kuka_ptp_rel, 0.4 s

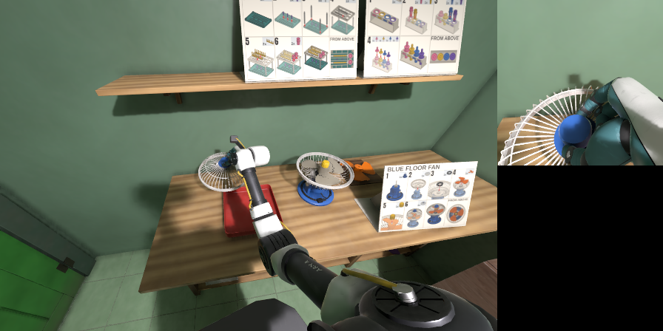R joints 36 1 85 16 -65 44, 680 -161 228, 35 64 -68, 89 -46 3, 19, tips 16 24 124, 17 71 125, 6 45 63, -10 43 56, -22 42 51. Torso joints 450. Base. Camera 73 -35 704, 72 -29 -63, -37 -93 0

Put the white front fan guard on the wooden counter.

PTP_REL {A1 1.00, A2 -6.07, A3 -8.03, A4 6.29, A5 3.09, A6 -13.62}
GRIP(4.7)
